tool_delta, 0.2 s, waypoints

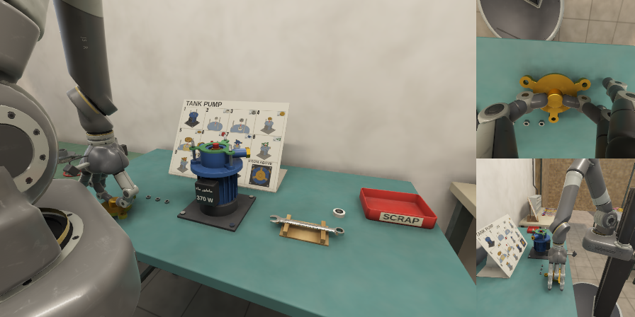R -351 339 554, -4 100 1, -92 -4 38, 22, tips 0 -25 158, 30 94 176, 0 21 160, -30 95 176. Camera 371, -1 36 93, 100 2 0

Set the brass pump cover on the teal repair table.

R499498509499499500485t500516492i500500500m500475485r500500500
